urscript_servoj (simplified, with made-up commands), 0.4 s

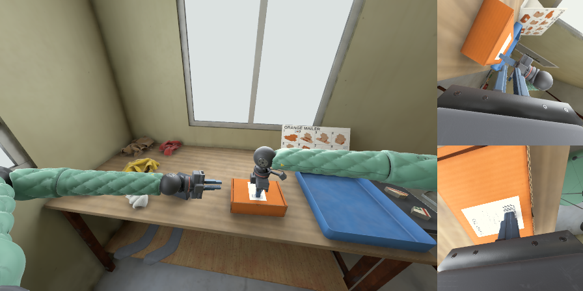R joints 92 32 -101 113 -93 80 -20, 674 -21 87, 1 0 -100, -98 -18 -1, 0. L joints 75 72 -97 132 -2 -1 -1, 624 159 147, 46 -86 -23, 33 -7 94, 14. Torso joints 630. Base. Camera 150 27 617, 85 23 -48, 26 -96 0
right: servoj([1.6026, 0.5657, -1.7632, 1.9694, -1.6280, 1.3954, -0.3454])
right: rq_move(255)
left: servoj([1.3022, 1.2599, -1.6963, 2.3015, -0.0417, -0.0091, -0.0214])
left: rq_move(221)
set_torso([0.630])
set_base([0.000, 0.000, 0.0000])

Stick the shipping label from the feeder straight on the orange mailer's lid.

right: servoj([1.6263, 0.5721, -1.7403, 1.9820, -1.5944, 1.4221, -0.3440])
left: servoj([1.3040, 1.2602, -1.6976, 2.3024, -0.0415, -0.0098, -0.0211])
set_base([0.000, 0.000, 0.0007])
